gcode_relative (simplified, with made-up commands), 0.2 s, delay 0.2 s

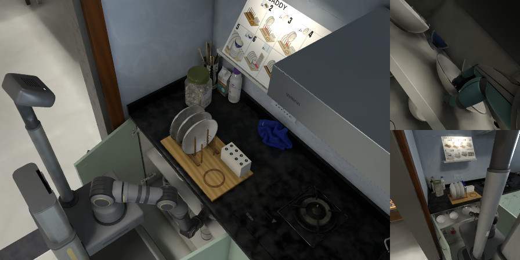R 505 -141 451, 45 12 -88, 85 23 47, 16, tips 13 25 105, 18 54 106, 4 53 105. Base. Camera -147 -886 2323, 39 51 -77, 80 -60 0

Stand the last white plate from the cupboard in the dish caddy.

G91 G1 X0.0 Y0.0 Z0.0 A0.0 B0.0 C0.0 S6.1
M100 (thumb) -0.1 6.5 -0.1
M100 (index) 0.0 -6.2 -0.1
M100 (middle) 0.0 -4.1 0.3
